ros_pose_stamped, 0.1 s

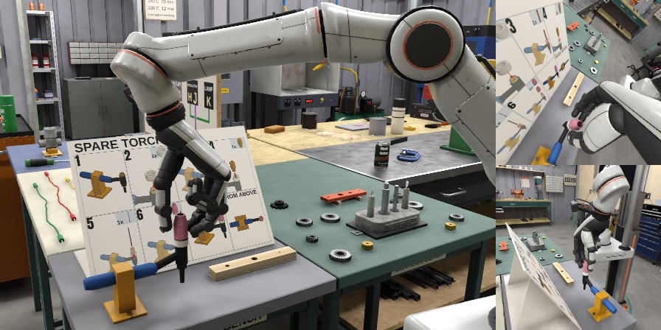R 404 515 145, -3 27 -96, 11 -96 -27, 31, tips 21 40 177, 34 92 178, 8 92 178, -14 57 88, -31 57 79. Base. Camera -367 674 459, 91 -34 -25, -35 -94 1
pose: {position: {x: 0.4041, y: 0.5149, z: 0.1447}, orientation: {x: -0.989, y: -0.057, z: 0.007, w: 0.136}}
gripper: {position: 0.0314}
thumb: {thumb_x: 0.0211, thumb_y: 0.0397, thumb_z: 0.1768}
index: {index_x: 0.0342, index_y: 0.0925, index_z: 0.1779}
middle: {middle_x: 0.0084, middle_y: 0.0924, middle_z: 0.1781}
ring: {ring_x: -0.0138, ring_y: 0.0569, ring_z: 0.0881}
little: {little_x: -0.0311, little_y: 0.0566, little_z: 0.0794}
base: {forward: 0.0000, left: 0.0000, turn_left: 0.000}

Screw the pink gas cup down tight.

pose: {position: {x: 0.4041, y: 0.5144, z: 0.1449}, orientation: {x: -0.951, y: -0.279, z: 0.034, w: 0.129}}
gripper: {position: 0.0313}
thumb: {thumb_x: 0.0212, thumb_y: 0.0396, thumb_z: 0.1769}
index: {index_x: 0.0342, index_y: 0.0926, index_z: 0.1779}
middle: {middle_x: 0.0084, middle_y: 0.0925, middle_z: 0.1781}
ring: {ring_x: -0.0139, ring_y: 0.0572, ring_z: 0.0907}
little: {little_x: -0.0306, little_y: 0.0567, little_z: 0.0813}
base: {forward: -0.0001, left: 0.0001, turn_left: 0.000}
